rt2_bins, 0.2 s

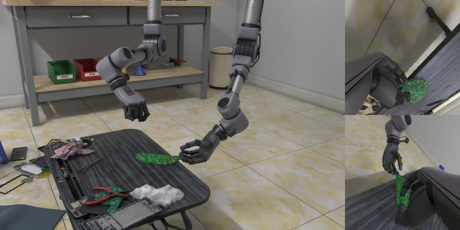R 421 -141 374, 2 3 -100, 25 97 3, 6, tips 15 31 108, 22 62 110, 5 43 74, -11 40 66, -27 38 59. L 439 51 290, 51 -86 0, 0 1 100, 20, tips 15 -29 124, 22 -64 125, 5 -64 125, -12 -64 122, -32 -65 109. Base. Camera 1411 348 795, -89 -31 -34, -33 94 1

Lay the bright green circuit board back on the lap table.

0 128 125 135 128 128 128 238 128 128 128 128 128 128 128 128 128 128 128 128 128 128 128 132 121 128 128 128 128 203 128 128 128 128 128 128 128 128 128 128 128 128 128 128 128 128 128 128
